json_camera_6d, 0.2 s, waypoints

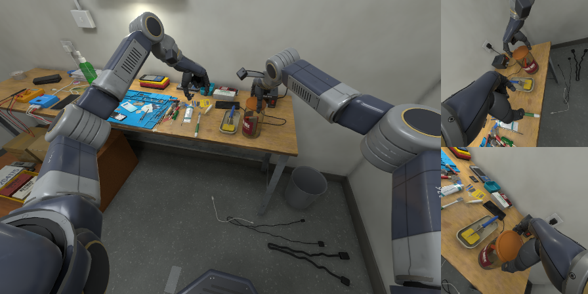R 144 -181 685, 0 61 79, -4 -79 61, 80, tips 15 0 125, 24 96 127, 6 94 125, -10 43 56, -22 42 50. L -84 -191 622, 0 69 73, -89 34 -31, 30, tips 15 -16 124, 15 -78 126, 7 -44 74, -10 -40 66, -21 -39 60. Camera 548, 0 -69 -73
{"right": {"position": [0.144, -0.181, 0.685], "rotation": [-0.999, 0.033, -0.028, -0.043, -0.794, 0.607], "gripper": 0.080, "thumb": [0.015, 0.000, 0.125], "index": [0.024, 0.096, 0.127], "middle": [0.006, 0.094, 0.125], "ring": [-0.010, 0.043, 0.056], "little": [-0.022, 0.042, 0.050]}, "left": {"position": [-0.084, -0.191, 0.622], "rotation": [0.461, 0.643, -0.611, -0.887, 0.338, -0.314], "gripper": 0.030, "thumb": [0.015, -0.016, 0.124], "index": [0.015, -0.078, 0.126], "middle": [0.007, -0.044, 0.074], "ring": [-0.010, -0.040, 0.066], "little": [-0.021, -0.039, 0.060]}}

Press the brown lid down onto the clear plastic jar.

{"right": {"position": [0.144, -0.181, 0.685], "rotation": [-0.999, 0.033, -0.029, -0.043, -0.785, 0.618], "gripper": 0.065, "thumb": [0.013, 0.018, 0.125], "index": [0.023, 0.093, 0.127], "middle": [0.006, 0.079, 0.124], "ring": [-0.010, 0.044, 0.056], "little": [-0.022, 0.042, 0.050]}, "left": {"position": [-0.084, -0.191, 0.622], "rotation": [0.461, 0.643, -0.611, -0.887, 0.338, -0.314], "gripper": 0.030, "thumb": [0.015, -0.015, 0.124], "index": [0.015, -0.078, 0.125], "middle": [0.007, -0.043, 0.073], "ring": [-0.010, -0.040, 0.066], "little": [-0.022, -0.040, 0.059]}}
